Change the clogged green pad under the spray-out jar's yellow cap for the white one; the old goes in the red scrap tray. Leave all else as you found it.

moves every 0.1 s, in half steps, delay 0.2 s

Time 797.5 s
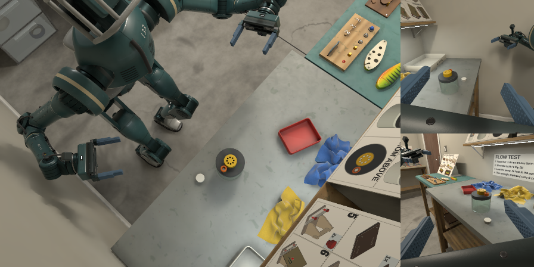C570 R423752322598508520521479405110e325783360 L526734406452507412417529548110e507781488

hold
B501502498
B502507494
B503515488
B505522483
B507527478
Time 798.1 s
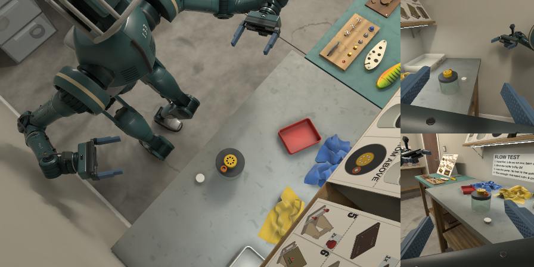C570 R423753324598508518520479404110e327783364 L528734406451507413418529549110e511781488

B508530475
B509532473
B509532473
B508531474
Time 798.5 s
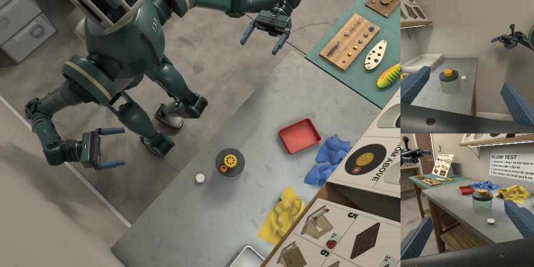C570 R426752332599508511513479403110e332783379 L536734406445507417422529555110e525781489

B507527478
B506522482
B505517486
B503510492
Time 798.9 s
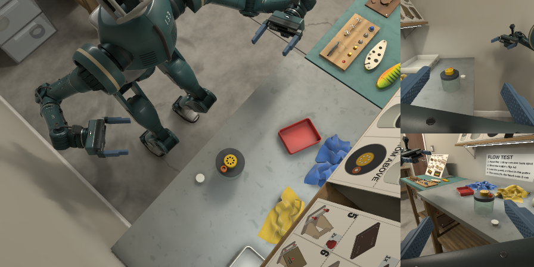C570 R429752339600508504506479402110e339783393 L544734406439507421426529560110e539781489

hold
hold
B500500500
Re514520497
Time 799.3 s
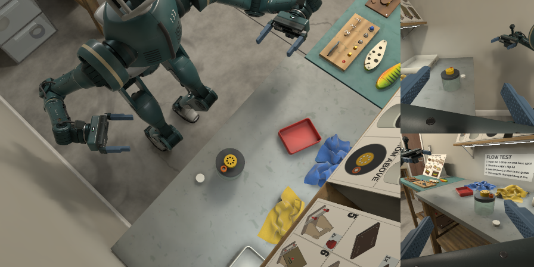C570 R430752341600508503504479402110e340783395 L546734406438507422427529561110e542781489

Re533542491
Re545552486
R500500500e549552484
Re553552482
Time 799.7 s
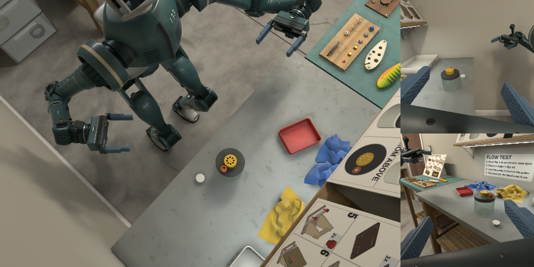C570 R430752341600508503504479402110e346791394 L546734406438507422427529561110e542781489

Re556548477
Re558544475
Re545530480
hold
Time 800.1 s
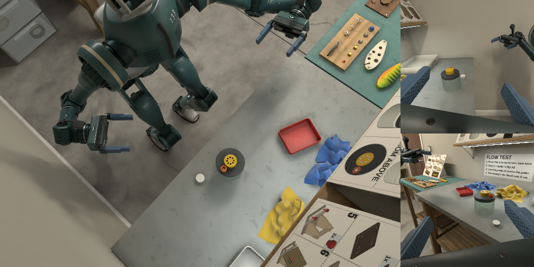C570 R430753341600508503504479402110e359801390 L546734406438507422427529561110e542781489

hold
R520504494500498506500 L493506485504498500497
R541508489501498510500 L485514465510496499491
R565514481503498518500 L477522444516492497500
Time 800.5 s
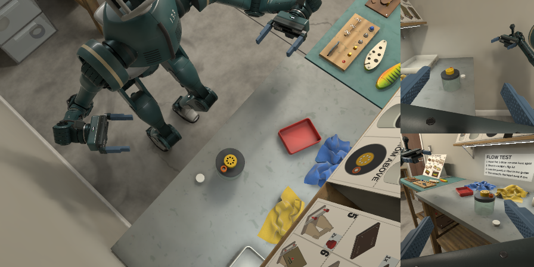C570 R431753340600509503505479402110e360802387 L546735405438508422426528561107e542781489

R582520477506500524500 L470528428520490496493
R594522475504500526500 L467532418522488496500
R598522472504498528500 L465534414524486496493
R598522470504498528500 L463536415524486496500
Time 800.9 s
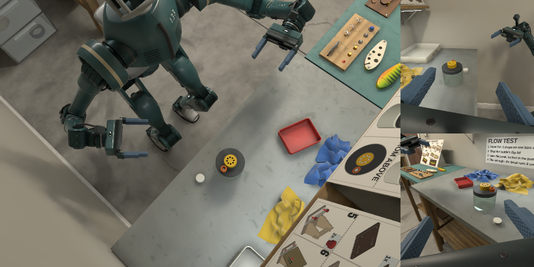C570 R448757336597525505509483402110e356796369 L540740390444521420423521560094e544780484

R596522470504498528500 L465534414524488496493
R584518475504500524500 L470530426522488496500
R571516478504500520500 L475526438518490497500
R561514481503500518500e536426425 L478522446516490497493
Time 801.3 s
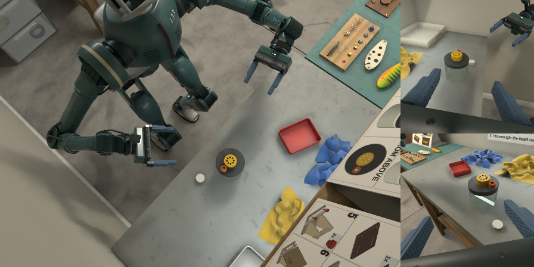C570 R469761330590543508514489402110e358777341 L532748372452536420418514555080e547776473

R559514479503500518500e557464439 L478522446516490499500
R557512479503500516500e581508456 L478520448516492499500
R557512481503500516500e594528467 L480520449514492497500
R565514483503498518500e604522470 L477524444516490497493
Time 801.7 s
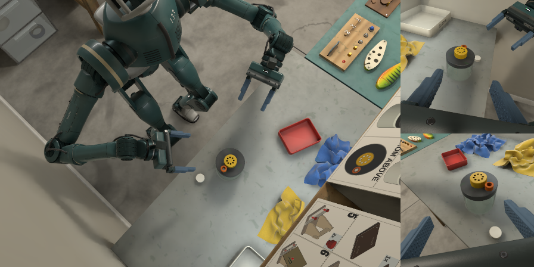C570 R482764326583555510516494401110e370769328 L528752360458546422414508551073e547773463

R577516480504498522500 L470530428522490496500
R571514480504498520500 L466532420524488496494e481476417
R553510486501500514500 L468530424522488496500e476478420
R529504492501500508500 L473524440518490497497
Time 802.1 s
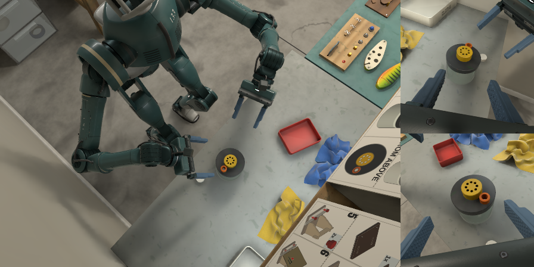C570 R497768322574566513518499402110e393771322 L522759345465559427411503545060e545768448

R512500497 L481516457512494497500
L488510477506496500500
L495504490502498500500
hold
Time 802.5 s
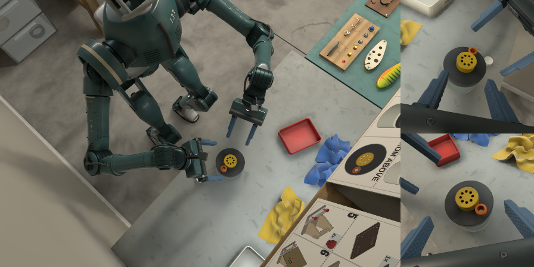C570 R501768320571569513518500402110e399771321 L517762335469566431409500541057e541764437

hold
R510516501 L495506488
R520534502 L490514473
R526542502 L485520459
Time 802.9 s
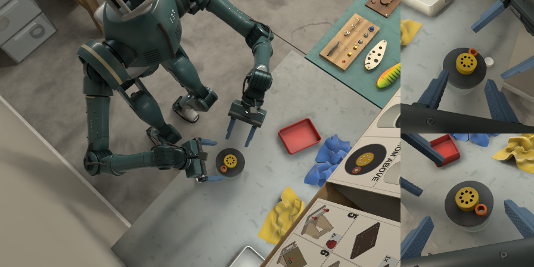C570 R502769321572569513518500402110e399771321 L517763334470566431409500540057e540764436

R526542502 L484522455
R527540506 L485522461
R526534504 L488520469
R524528504 L490520477
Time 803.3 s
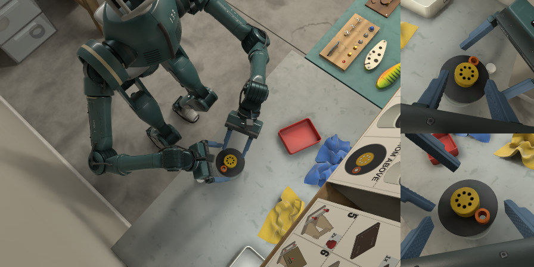C570 R507779321572569513518500402110e402775323 L513768325469566432409500541057e536764430

R520524504 L493522485
R510514503 L495522488
L497520490
L498512494
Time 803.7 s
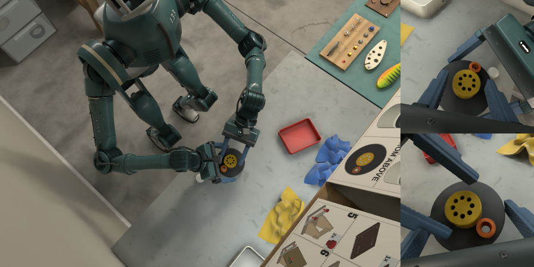C570 R512783322572569513518500402110e405777324 L512772321470566432409500541057e533765428

hold
hold
R500500500500500500460 L500500502500500500460
R500500500500500500460 L500500500500500500460
R500500500500500500460 L500500500500500500460
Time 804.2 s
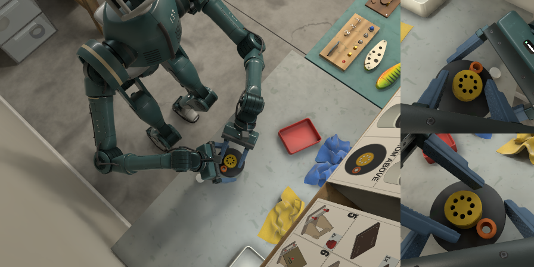C570 R511783322572569513518500402109e405777324 L512774320470566431409500541057e533766428

R500500500500500500490 L502500500500500500460
R500500502500500500490 L502500500500498500490
R500500502500500500490 L502500500500498500490
L502500500500500500490
